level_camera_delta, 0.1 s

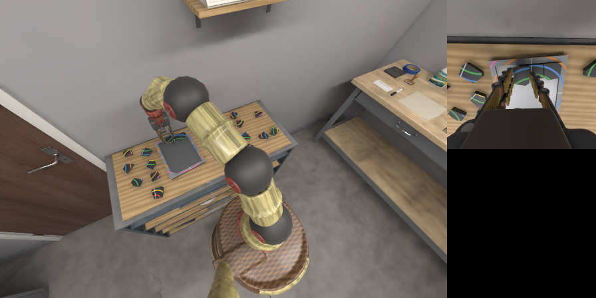R -327 799 556, 0 100 0, 87 0 49, 39. Base. Camera 870, 0 86 51, 100 0 0

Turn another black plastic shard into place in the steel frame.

R500503500500500500494 B500500500
